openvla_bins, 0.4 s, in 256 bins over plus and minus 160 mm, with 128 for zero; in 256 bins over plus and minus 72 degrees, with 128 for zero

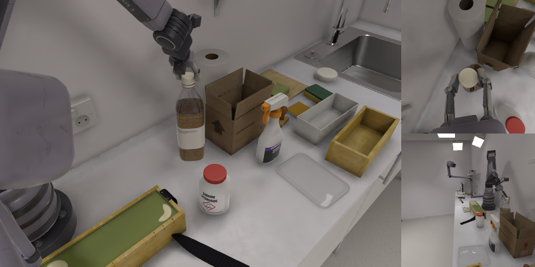R -33 -148 779, 11 26 96, 99 9 -14, 36. Camera 678, -1 -76 -66

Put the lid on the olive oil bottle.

128 128 128 128 128 128 163
